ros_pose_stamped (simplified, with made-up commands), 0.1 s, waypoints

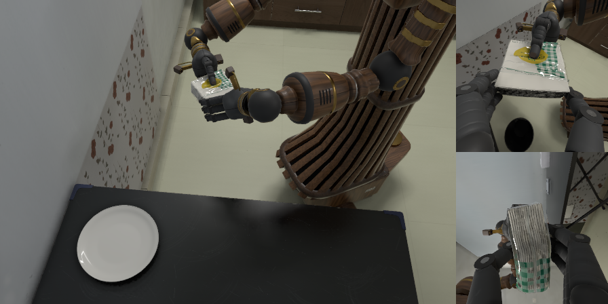R 536 -16 895, 12 99 4, -4 5 -100, 29, tips 0 -24 144, 23 22 146, 0 23 146, -23 23 147. L 528 54 905, 11 -76 -65, -99 -15 0, 106, tips 0 62 146, 23 -61 147, 0 -61 147, -23 -60 147. Camera 807 750 1713, -22 -53 -82, -93 37 1
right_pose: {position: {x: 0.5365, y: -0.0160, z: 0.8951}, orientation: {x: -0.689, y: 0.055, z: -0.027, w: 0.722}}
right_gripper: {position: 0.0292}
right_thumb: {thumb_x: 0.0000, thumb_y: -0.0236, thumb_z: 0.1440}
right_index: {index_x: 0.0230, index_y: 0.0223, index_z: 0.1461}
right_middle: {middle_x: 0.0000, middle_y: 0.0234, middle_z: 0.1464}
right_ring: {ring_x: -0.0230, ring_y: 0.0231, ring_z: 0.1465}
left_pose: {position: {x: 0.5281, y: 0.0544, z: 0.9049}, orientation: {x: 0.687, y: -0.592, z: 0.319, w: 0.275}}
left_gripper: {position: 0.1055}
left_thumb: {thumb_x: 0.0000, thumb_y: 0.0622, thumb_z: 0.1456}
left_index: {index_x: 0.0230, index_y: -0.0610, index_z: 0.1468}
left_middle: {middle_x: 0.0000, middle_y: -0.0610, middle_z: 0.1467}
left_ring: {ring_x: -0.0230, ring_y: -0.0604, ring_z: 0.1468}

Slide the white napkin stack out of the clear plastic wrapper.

right_pose: {position: {x: 0.5364, y: -0.0146, z: 0.8953}, orientation: {x: -0.692, y: 0.051, z: -0.027, w: 0.720}}
right_gripper: {position: 0.0144}
right_thumb: {thumb_x: 0.0000, thumb_y: -0.0119, thumb_z: 0.1402}
right_index: {index_x: 0.0230, index_y: 0.0166, index_z: 0.1442}
right_middle: {middle_x: 0.0000, middle_y: 0.0165, middle_z: 0.1445}
right_ring: {ring_x: -0.0230, ring_y: 0.0166, ring_z: 0.1451}
left_pose: {position: {x: 0.5298, y: 0.0396, z: 0.9027}, orientation: {x: 0.687, y: -0.592, z: 0.319, w: 0.275}}
left_gripper: {position: 0.0880}
left_thumb: {thumb_x: 0.0000, thumb_y: 0.0582, thumb_z: 0.1457}
left_index: {index_x: 0.0230, index_y: -0.0585, index_z: 0.1469}
left_middle: {middle_x: 0.0000, middle_y: -0.0582, middle_z: 0.1467}
left_ring: {ring_x: -0.0230, ring_y: -0.0578, ring_z: 0.1473}
